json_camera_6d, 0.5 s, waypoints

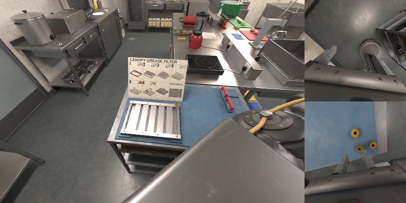R 563 195 650, 0 67 74, 99 12 -11, 42. L -600 288 244, 0 67 74, 82 -42 38, 110. Base. Head -35 48. Camera 700, 0 -67 -74
{"right": {"position": [0.563, 0.195, 0.650], "rotation": [0.158, -0.734, 0.661, 0.987, 0.117, -0.105], "gripper": 0.042}, "left": {"position": [-0.600, 0.288, 0.244], "rotation": [-0.571, -0.610, 0.549, 0.821, -0.424, 0.382], "gripper": 0.110}, "base": [0.000, 0.000, 0.000], "head": [-0.611, 0.837]}

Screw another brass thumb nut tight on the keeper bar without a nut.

{"right": {"position": [0.577, 0.217, 0.661], "rotation": [0.107, -0.739, 0.665, 0.994, 0.079, -0.071], "gripper": 0.042}, "left": {"position": [-0.600, 0.288, 0.245], "rotation": [-0.571, -0.611, 0.548, 0.821, -0.424, 0.382], "gripper": 0.110}, "base": [0.000, 0.000, 0.000], "head": [-0.611, 0.837]}
